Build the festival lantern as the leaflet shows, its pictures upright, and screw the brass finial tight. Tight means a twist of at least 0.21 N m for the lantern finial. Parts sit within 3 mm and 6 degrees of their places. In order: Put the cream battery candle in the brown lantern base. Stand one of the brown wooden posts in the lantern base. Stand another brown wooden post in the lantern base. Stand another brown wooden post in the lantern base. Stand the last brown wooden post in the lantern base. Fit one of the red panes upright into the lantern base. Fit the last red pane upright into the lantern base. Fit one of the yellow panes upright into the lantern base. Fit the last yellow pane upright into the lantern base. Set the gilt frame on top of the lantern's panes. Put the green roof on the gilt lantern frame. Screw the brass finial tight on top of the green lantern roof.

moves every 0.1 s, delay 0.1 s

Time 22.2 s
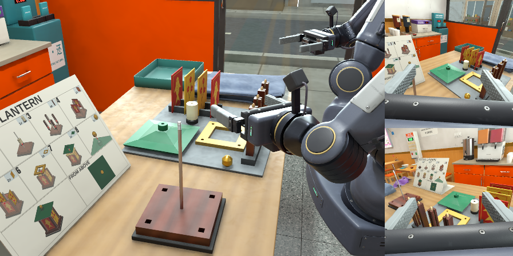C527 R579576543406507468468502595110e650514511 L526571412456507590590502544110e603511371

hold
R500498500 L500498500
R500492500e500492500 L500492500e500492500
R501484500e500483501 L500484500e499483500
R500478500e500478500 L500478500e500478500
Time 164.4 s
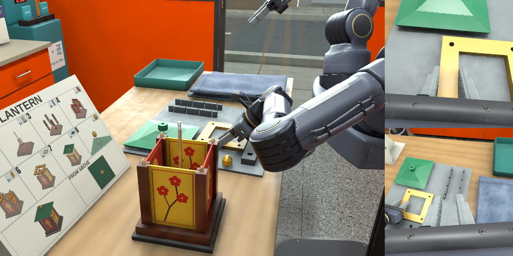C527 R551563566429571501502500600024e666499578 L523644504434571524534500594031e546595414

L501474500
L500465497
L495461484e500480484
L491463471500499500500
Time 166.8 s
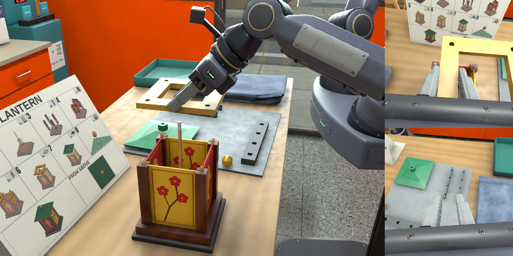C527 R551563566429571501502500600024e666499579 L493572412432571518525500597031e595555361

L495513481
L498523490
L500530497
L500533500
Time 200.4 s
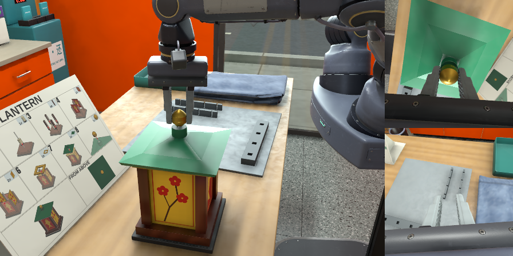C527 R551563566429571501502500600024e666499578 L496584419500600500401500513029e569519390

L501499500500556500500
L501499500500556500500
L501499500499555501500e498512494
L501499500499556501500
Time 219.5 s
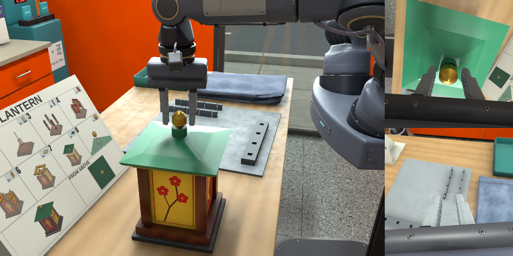C527 R551563566429571501502500600024e666499578 L496585419500600500400500498043e568520390

L501499500500449500500
L501499500500468500500
hold
hold
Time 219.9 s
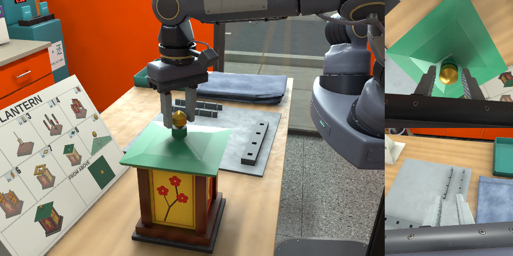C527 R551563566429571501502500600024e666499578 L496585419500600500419500442043e569516393

L501499500500500500476
hold
hold
hold
hold
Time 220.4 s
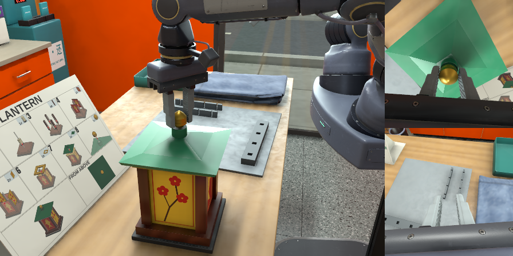C527 R551563566429571501502500600024e666499578 L496585419500600500419500442030e569516393

hold
L501499500500504501500
L501499500500523501500
L501499500500543500500
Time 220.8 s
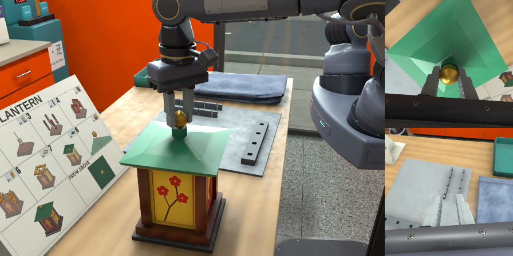C527 R551563566429571501502500600024e666499578 L496585419500600500415500447029e569516393

L501499500500552500500e498511492
L501499500500553500500
L501499500500554500500
L501499500500554500500
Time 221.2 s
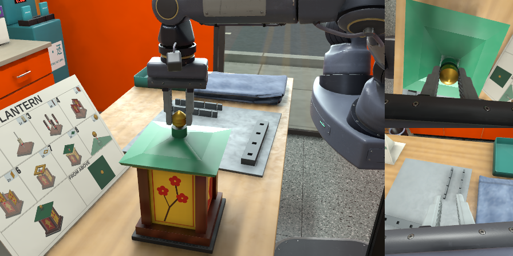C527 R551563566429571501502500600024e666499578 L496585419500600500402500521029e568520390

L501499500500555500500
L501499500500554501500e498512493
L501499500500555501500
L501499500500554500500
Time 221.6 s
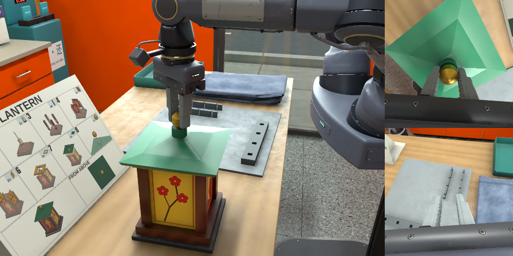C527 R551563566429571501502500600024e666499578 L496585419500600500448500585029e567524387

L501499500500555500500
L501499500500553501500
L501499500500553501500e498511495
L501499500499555500500
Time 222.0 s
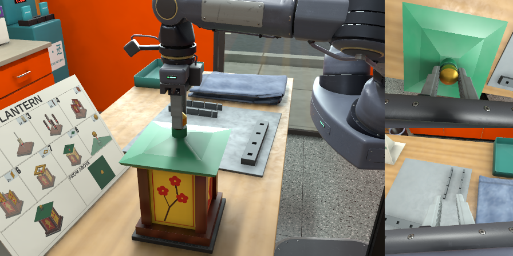C527 R551563566429571501502500600024e666499578 L496585419499600500526500596029e567528386

L501499500499555500500
L501499500499554500500
L501499499500555501500
L501499499500552501500e498510496
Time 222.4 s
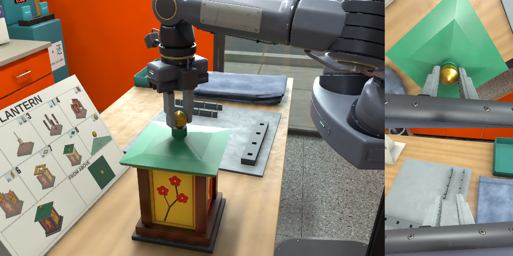C527 R551563566429571501502500600024e666499579 L496585419500600500588500547029e566532384

L501499499499545500500
L501499499499539500500
L501499499499534500500
L501499499500534501500
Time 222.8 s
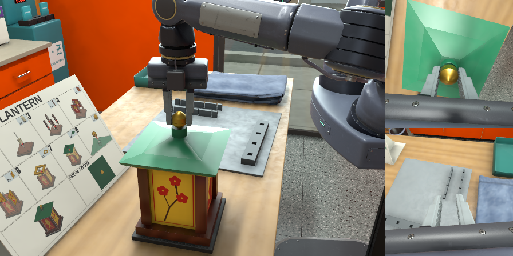C527 R551563566429571501502500600024e666499578 L496585419500600500599500484029e565535383

L501499500500533501500
L501499500499533500500
L501499500499534500500e497507500
L501499500500534500500
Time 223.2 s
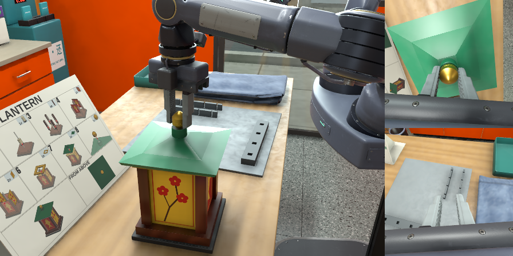C527 R551563566429571501502500600024e666499578 L496585419499600500580500439029e565537383

L501499500500534500500
L502499500500534500500
L502499500500534500500
L502499500500535500500
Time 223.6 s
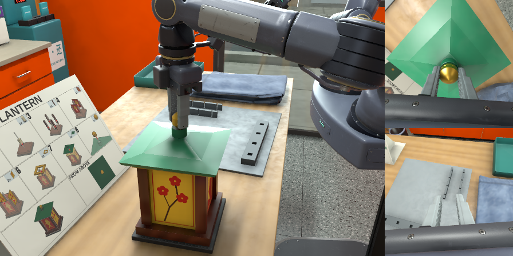C527 R551563566429571501502500600024e666499578 L495585419499600500542501409029e564539382

L502499500500535500500
L502499500500533500500e497506500
L502499500500521500500
hold
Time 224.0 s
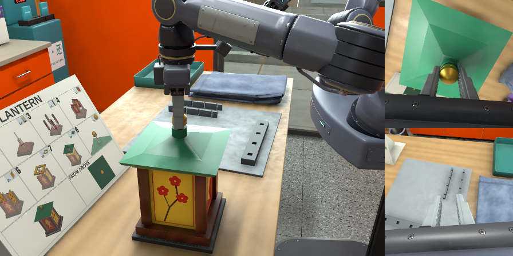C527 R551563566429571501502500600024e666499578 L496585419500600500496500400030e564541382

L501499500500502500500
hold
L501499500500501500525
hold
hold
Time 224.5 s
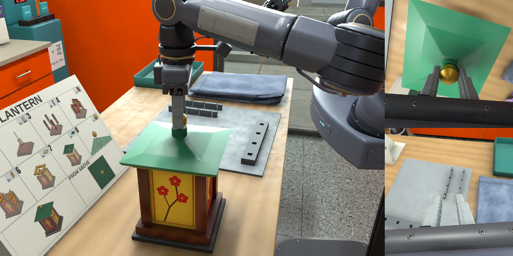C527 R551563566429571501502500600024e666499578 L496585419500600500493500400030e563541382

hold
hold
L501500500
L501499500
L501494500
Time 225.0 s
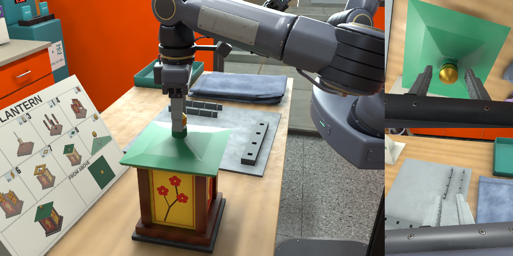C527 R551563566429571501502500600024e666499578 L496585419500600500493500400055e563541382

L502487500
L503479501500499500500
L507472502500497500500e505480504
L518473504500493501500e515473499
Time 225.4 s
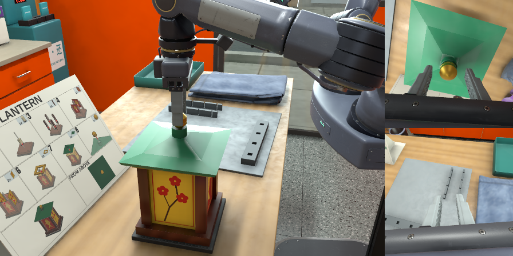C527 R551563566429571501502500600024e666499578 L496580419500600501493501400055e564539383

L529478505499488501500
L538482506500485500500
L542485507500483499500e534470492
L543487508500482499500e537467495
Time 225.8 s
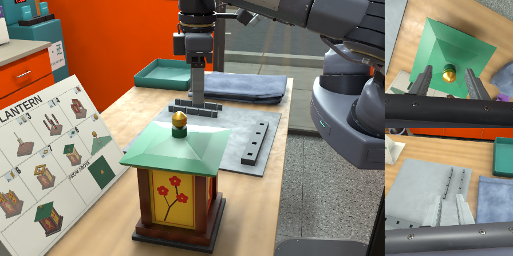C527 R551563566429571501502500600024e666499578 L507571421499600500509500400055e573528381

L541488508500483500500
L532491506501487500500
L520494503501492499500
L510497501
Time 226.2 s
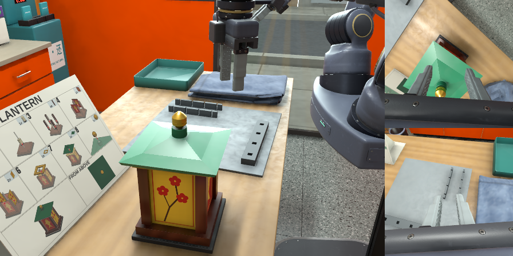C527 R551563566429571501502500600024e666499578 L523566424499600500532500405055e587517379

L503499501500499500500
hold
L501499500
hold
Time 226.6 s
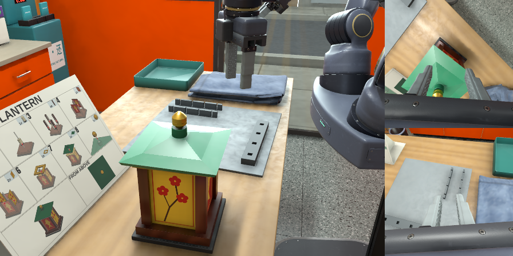C527 R551563566429571501502500600024e666499578 L525565425499600500535500406055e589515379

hold
hold
hold
hold
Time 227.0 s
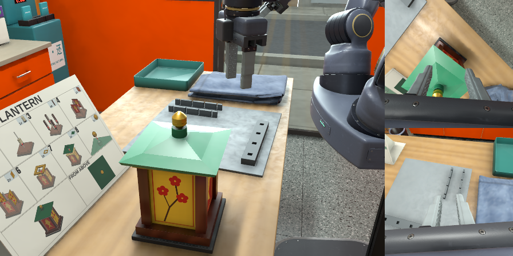C527 R551563566429571501502500600024e666499578 L525565425499600500535500406055e589515379

hold
hold
hold
hold
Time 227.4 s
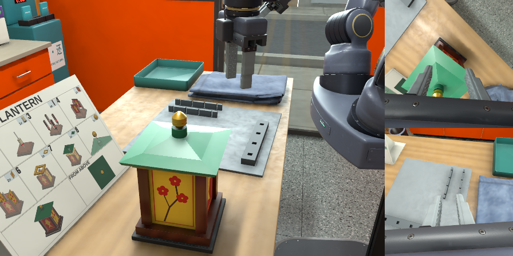C527 R551563566429571501502500600024e666499578 L525565425499600500535500406055e589515379

done
